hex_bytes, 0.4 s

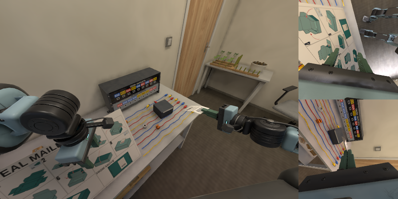R 276 361 347, -52 34 79, -18 -94 29, 0. L -191 357 141, 0 100 0, 13 0 -99, 56. Base. Camera 1385, 0 64 77, 100 0 0

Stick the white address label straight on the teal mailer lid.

7F78077F3800800800FFF8008008008008008007D2800800800
